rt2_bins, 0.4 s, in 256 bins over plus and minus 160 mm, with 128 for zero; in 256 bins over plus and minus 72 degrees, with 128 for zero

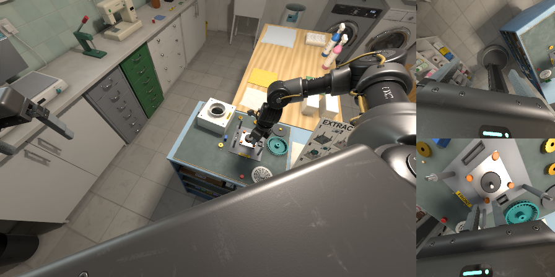R 403 -385 94, 0 0 -100, 46 -89 0, 28. L 410 280 453, 0 0 -100, 0 -100 0, 110. Base. Head -20 58. Camera 115 -24 743, 50 -18 -85, -34 -94 0

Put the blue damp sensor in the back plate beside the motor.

0 158 163 163 128 129 88 190 128 128 128 128 128 128 0 128 128 128 128 128
